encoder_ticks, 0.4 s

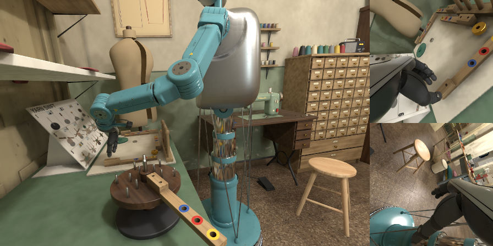R joints -41 30 -11 117 -141 97 12, 2 -254 0, 3 28 -96, -100 -4 -4, 96, tips 15 -12 123, 21 106 124, 4 106 125. L joints 13 46 -14 72 84 -59 -87, 438 407 67, 19 9 -98, -42 91 0, 29, tips 15 -25 124, 24 -69 125, 6 -69 125. Torso joints 458. Base. Camera -15 970 329, 23 -94 -24, -97 -23 -5
1578,2385,1919,3377,439,3147,2190,96,15,-12,123,21,106,124,4,106,125,2200,2570,1890,2866,3005,1380,1063,29,15,-25,124,24,-69,125,6,-69,125,458,0,0,2048

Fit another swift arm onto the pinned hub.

1578,2385,1919,3377,439,3147,2190,96,15,-12,123,21,106,124,4,106,125,2222,2540,1879,2798,3007,1381,1011,28,15,-26,124,24,-68,125,6,-68,125,458,0,0,2048
